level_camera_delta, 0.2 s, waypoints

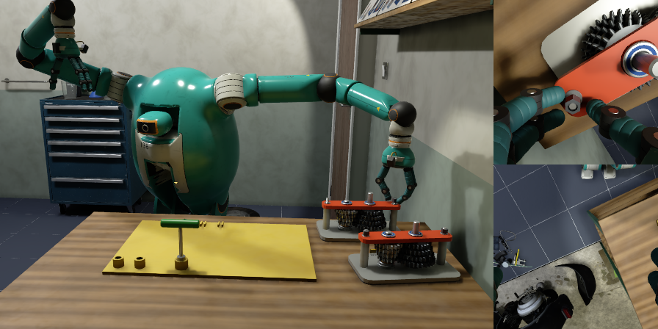R -562 106 1424, 0 100 0, 90 0 -44, 126, tips 0 -75 146, 12 74 147, -12 74 147. L 425 394 1204, 0 100 0, -80 0 59, 18, tips 0 18 146, 12 -18 147, -12 -17 147. Base. Camera 507, 0 24 97, 100 -1 0

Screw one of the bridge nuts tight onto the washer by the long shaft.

R500500500 L499500499500458500499t500500500i500500500m500500500 B500500500
